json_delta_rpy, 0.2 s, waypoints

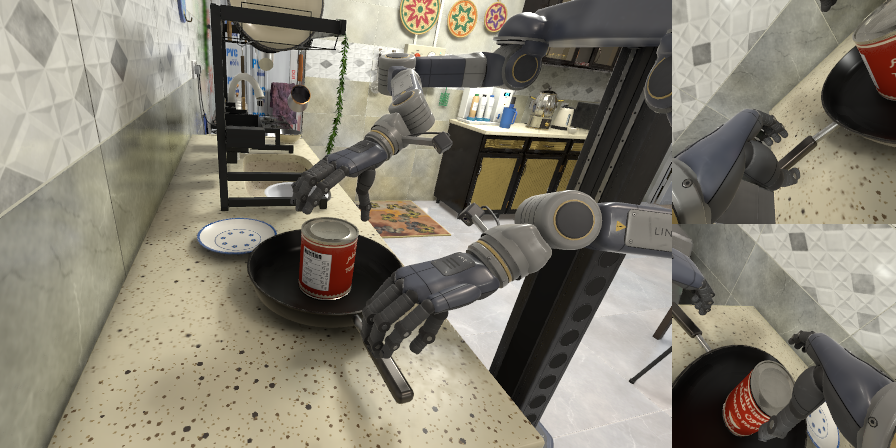R 602 113 152, 28 14 -95, 85 42 31, 96, tips 15 -25 115, 21 119 116, 4 119 118, -13 120 113, -28 116 93. L 573 334 81, 30 7 -95, -95 4 -30, 51, tips 15 -14 124, 21 -80 126, 4 -80 125, -12 -81 122, -27 -83 110. Camera 751 631 389, -25 -87 -43, -97 23 9

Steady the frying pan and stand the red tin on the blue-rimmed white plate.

{"right": {"position": {"x": 3.6, "y": 1.4, "z": -24.9}, "rotation": {"roll": -0.5, "pitch": -0.2, "yaw": 0.0}, "thumb": {"thumb_x": 0.1, "thumb_y": -0.1, "thumb_z": 0.0}, "index": {"index_x": -0.1, "index_y": 0.1, "index_z": -0.3}, "middle": {"middle_x": 0.0, "middle_y": 0.0, "middle_z": 0.2}, "ring": {"ring_x": 0.0, "ring_y": -0.2, "ring_z": 0.1}, "little": {"little_x": 0.1, "little_y": 0.7, "little_z": -0.7}}, "left": {"position": {"x": 7.1, "y": 1.6, "z": -18.1}, "rotation": {"roll": 0.0, "pitch": -0.1, "yaw": -0.1}, "grip": 0.49, "thumb": {"thumb_x": 0.0, "thumb_y": -4.0, "thumb_z": 0.0}, "index": {"index_x": 0.0, "index_y": 4.0, "index_z": 0.0}, "middle": {"middle_x": 0.0, "middle_y": 4.0, "middle_z": 0.0}, "ring": {"ring_x": 0.0, "ring_y": 4.0, "ring_z": 0.0}, "little": {"little_x": 0.0, "little_y": 2.0, "little_z": 0.0}}}
